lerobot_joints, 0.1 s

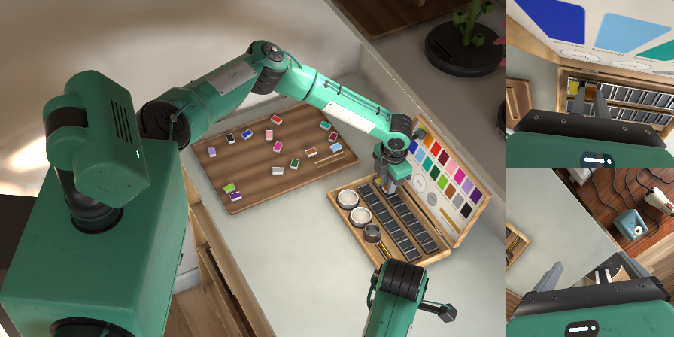R joints 62 9 -72 92 -117 103 -105, 541 51 237, 0 0 -100, 0 -100 0, 110. L joints 51 62 -78 67 82 -62 37, 563 587 41, 0 -1 -100, 53 -85 1, 18. Torso joints 842. Camera 400 -592 1509, -11 63 -77, 99 12 -4
{"right_j1.pos": 62.5, "right_j2.pos": 9.5, "right_j3.pos": -71.7, "right_j4.pos": 92.1, "right_j5.pos": -117.5, "right_j6.pos": 102.8, "right_j7.pos": -105.0, "right_grip.pos": 100, "left_j1.pos": 51.0, "left_j2.pos": 62.2, "left_j3.pos": -78.0, "left_j4.pos": 67.1, "left_j5.pos": 82.3, "left_j6.pos": -61.7, "left_j7.pos": 37.2, "left_grip.pos": 16, "t1.pos": 842.5}

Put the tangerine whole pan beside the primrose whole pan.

{"right_j1.pos": 62.5, "right_j2.pos": 9.5, "right_j3.pos": -71.7, "right_j4.pos": 92.1, "right_j5.pos": -117.5, "right_j6.pos": 102.8, "right_j7.pos": -105.0, "right_grip.pos": 100, "left_j1.pos": 50.6, "left_j2.pos": 61.7, "left_j3.pos": -78.0, "left_j4.pos": 66.6, "left_j5.pos": 82.2, "left_j6.pos": -61.2, "left_j7.pos": 37.0, "left_grip.pos": 0, "t1.pos": 842.5}
